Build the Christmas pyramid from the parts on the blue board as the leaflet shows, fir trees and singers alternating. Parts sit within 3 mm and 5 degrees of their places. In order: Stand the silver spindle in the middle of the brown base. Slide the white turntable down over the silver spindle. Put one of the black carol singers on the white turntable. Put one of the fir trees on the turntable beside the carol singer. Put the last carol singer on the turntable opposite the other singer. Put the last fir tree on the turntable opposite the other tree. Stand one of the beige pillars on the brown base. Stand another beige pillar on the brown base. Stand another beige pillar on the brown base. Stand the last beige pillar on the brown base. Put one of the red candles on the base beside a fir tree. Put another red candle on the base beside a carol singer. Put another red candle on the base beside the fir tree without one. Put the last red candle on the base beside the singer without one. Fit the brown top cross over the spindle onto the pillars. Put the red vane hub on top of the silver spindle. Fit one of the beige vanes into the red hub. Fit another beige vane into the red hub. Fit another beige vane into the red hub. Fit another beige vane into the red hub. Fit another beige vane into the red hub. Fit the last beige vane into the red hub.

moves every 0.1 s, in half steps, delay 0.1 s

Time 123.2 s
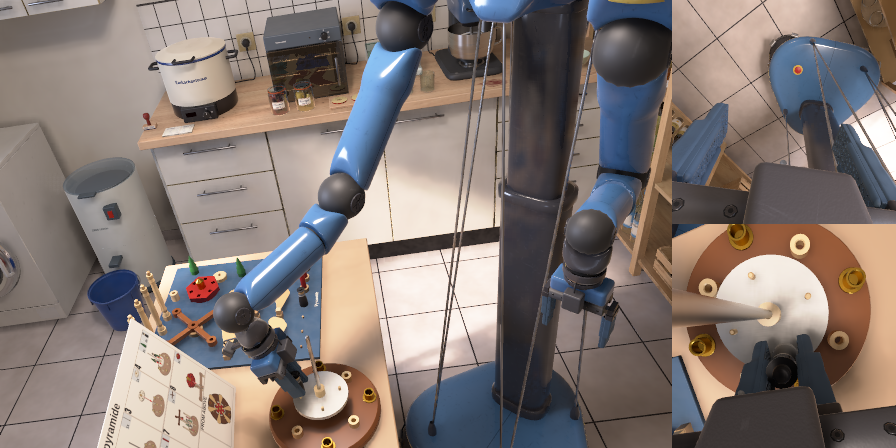C535 R448733429538593496488500401024e479657488 L582711431500600500424500565094e625669497

hold
hold
R498502499
R499504497499500502500
R499508497
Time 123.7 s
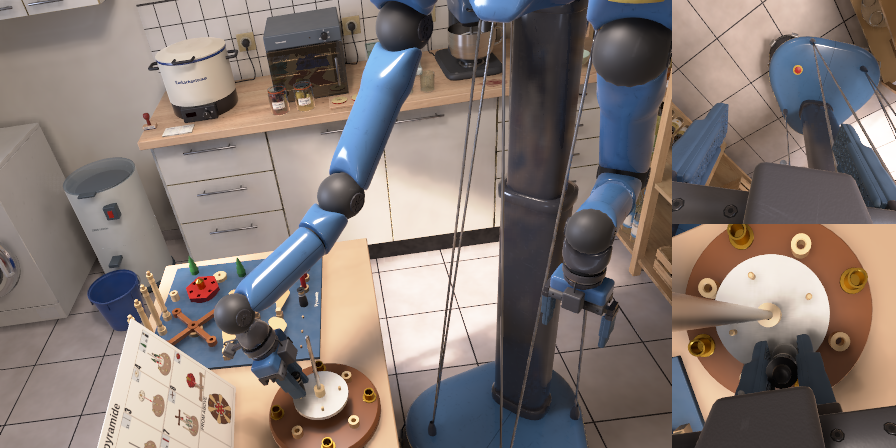C535 R448733429538593496488500401024e479656488 L582711431500600500424500565094e625669497

R500516500
R499518502
R499516502
R500510500
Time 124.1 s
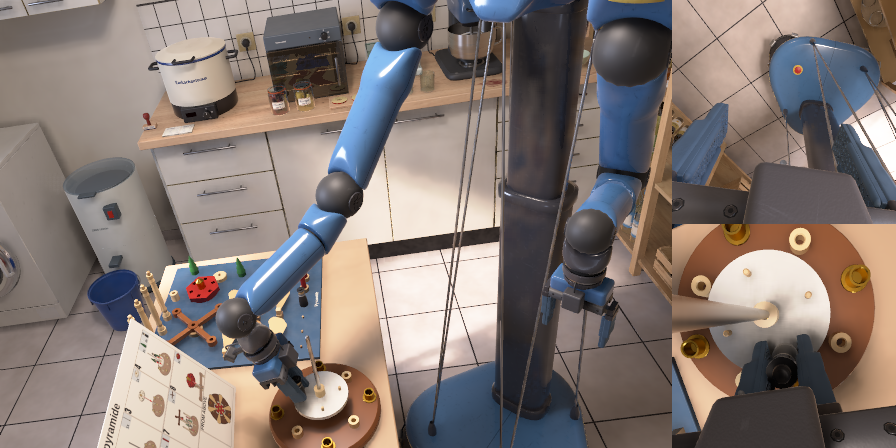C535 R448736429537593496489500401024e478655487 L582711431500600500424500565094e625669497

hold
hold
R500500500500500500510
R500500500500500500508
hold
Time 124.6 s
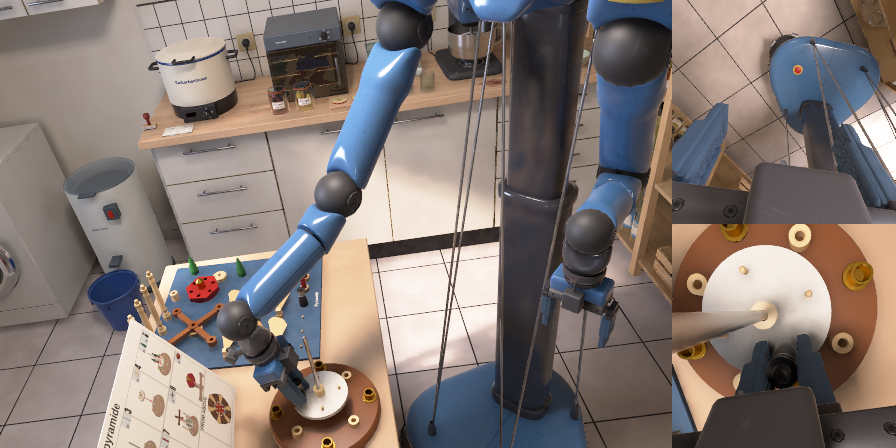C535 R448737429537593496488500401024e477655486 L582711431500600500424500565094e625669497

hold
hold
hold
hold
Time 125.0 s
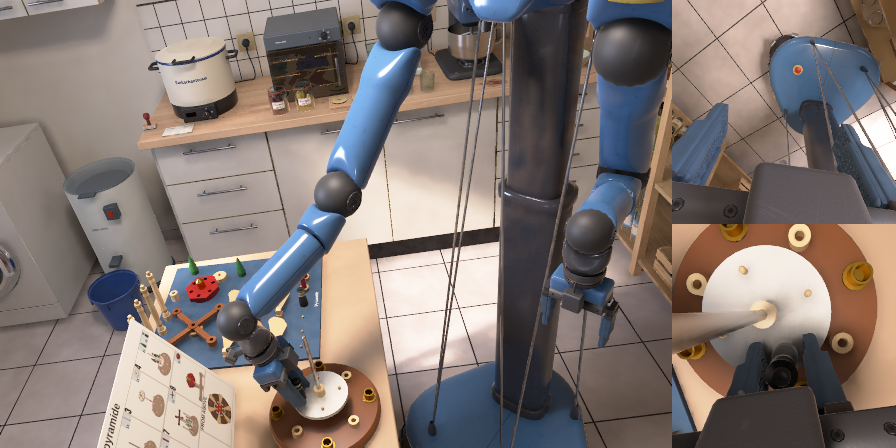C535 R448738429537593496488500401034e477655486 L582711431500600500424500565094e625669497

hold
hold
hold
hold
R495482502
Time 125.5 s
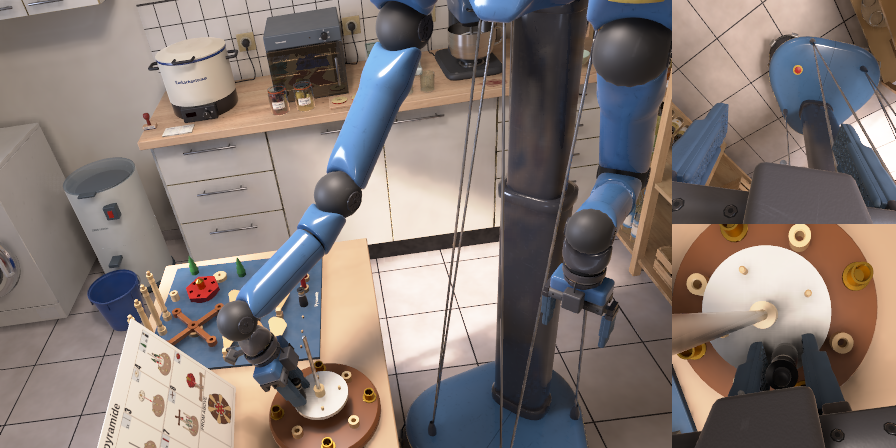C535 R448738429537593496488500401032e477655486 L582711431500600500424500565094e625669497

R488466501
R482456501
R481454503
R480456504
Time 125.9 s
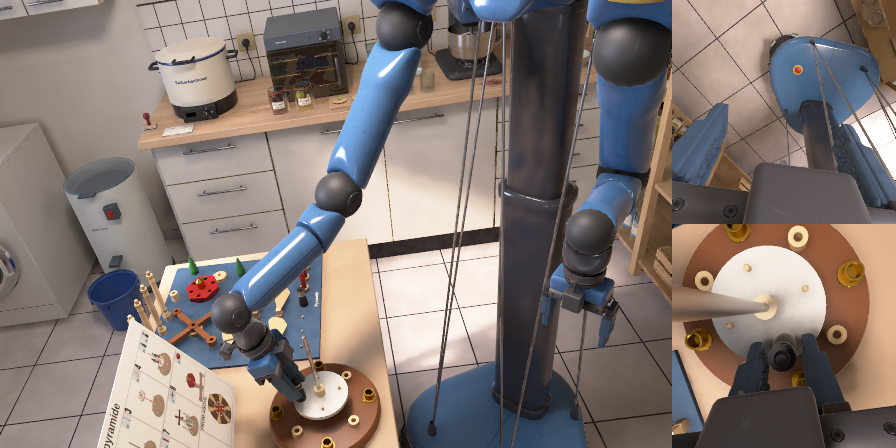C535 R445731429537593495488500401032e477656487 L582711431500600500424500565094e625669497

R483462508501502498514
R484470521501508498500
R484478536500516500500
R479484556500526500500
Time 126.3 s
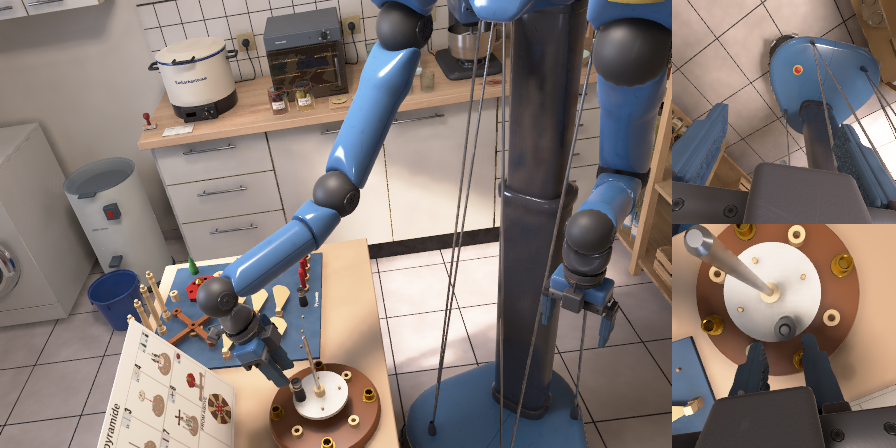C535 R441723432537593495486500401032e477657490 L582711431500600500424500565094e625669497

R474488572498532499500
R474488583498536499500
R473488584500536500500
R473490580501536498500
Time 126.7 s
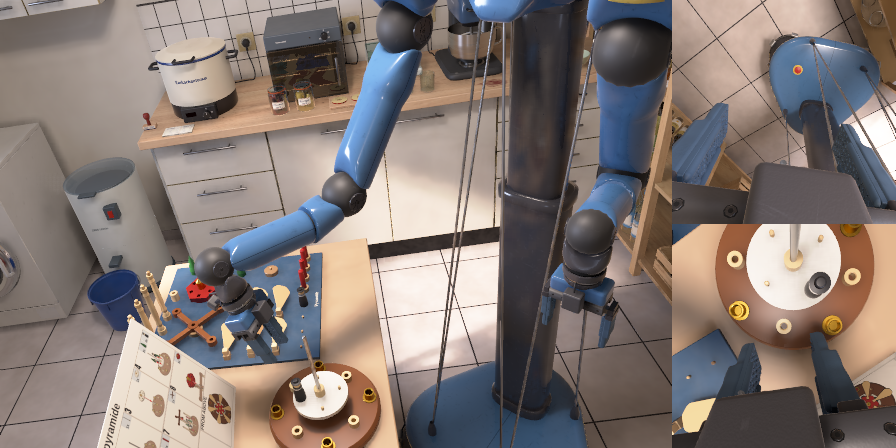C535 R436720447534593485463499407046e480665502 L582711431500600500424500565094e625669497

R473490580501536498500
R473488580502536501500
R471488579502536501500
R470488581500536500500
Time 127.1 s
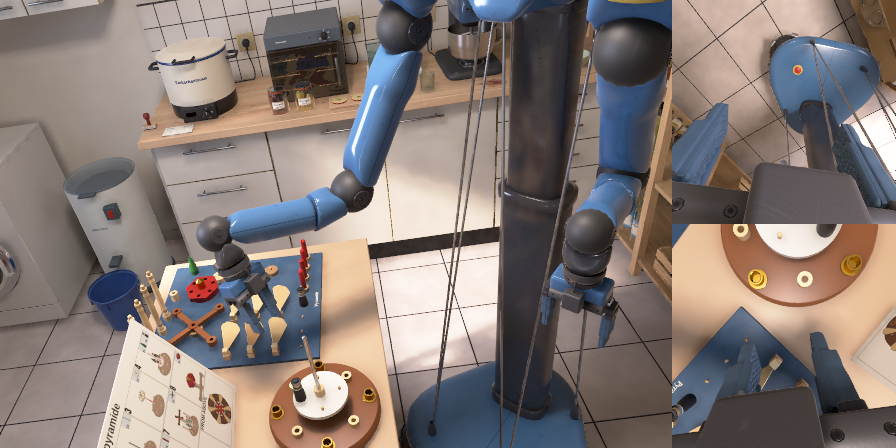C535 R430717465529593476438499421046e484670514 L582711431500600500424500565094e625669497

R472490582500536500500
R472494582501536498500
R472498582501536498500
R470502581502536501500
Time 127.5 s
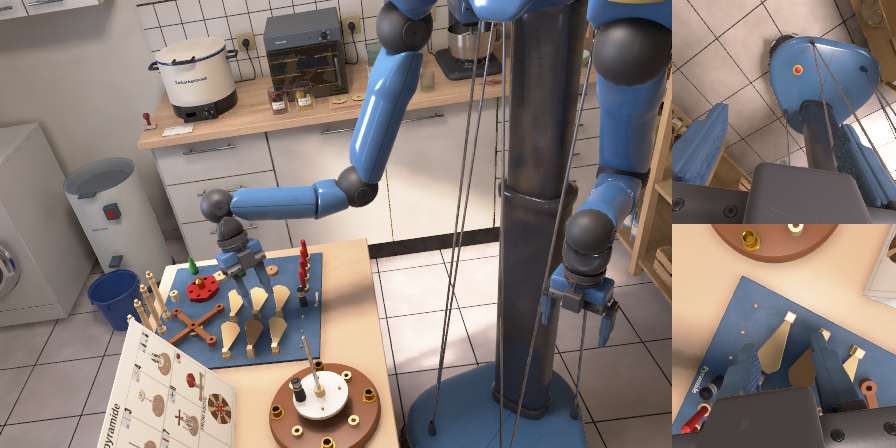C535 R423715483522593469419500442046e487673522 L582711431500600500424500565094e625669497

R470510581502536501500
R471514579500536500500
R470518581500536500500
R472522582502536501500
